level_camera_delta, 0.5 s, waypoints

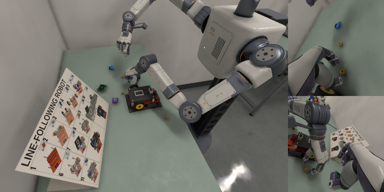R -83 470 753, -4 94 -34, -12 -34 -93, 27, tips 17 18 106, 16 76 107, 6 44 74, -10 40 66, -22 39 59. L -44 611 689, 0 100 0, 87 0 -50, 35, tips 15 -22 124, 24 -72 125, 6 -72 125, -10 -40 66, -21 -39 59. Base. Camera 657, 3 73 68, 100 -4 0

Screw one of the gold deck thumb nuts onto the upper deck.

R500500499t500500500i500500500m500500500r500500500l501500500 L500519500500500500492t500496500i500504500m500505500r500500500l500499499 B500500500
